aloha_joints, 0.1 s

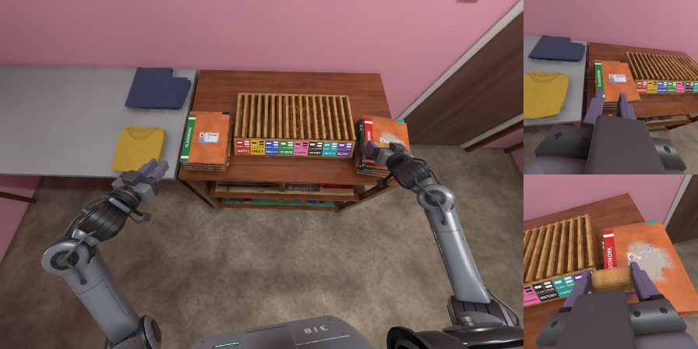R joints -18 40 16 110 -24 -40 56, 513 -506 156, 79 -20 -58, -24 -97 0, 69. L joints -6 12 26 129 -67 -37 47, 495 273 255, 83 -34 -44, -37 -93 0, 28. Torso joints 463. Base. Camera 215 -8 790, 36 -5 -93, -14 -99 0
[-0.096, 0.217, 0.446, 2.245, -1.178, -0.638, 0.821, 0.30, -0.306, 0.699, 0.284, 1.912, -0.417, -0.697, 0.970, 0.74, 0.463, 0.000, 0.000, 0.000]

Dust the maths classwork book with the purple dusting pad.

[-0.095, 0.219, 0.446, 2.244, -1.178, -0.638, 0.821, 0.30, -0.337, 0.706, 0.346, 1.860, -0.422, -0.649, 0.972, 0.63, 0.463, 0.000, 0.000, 0.000]
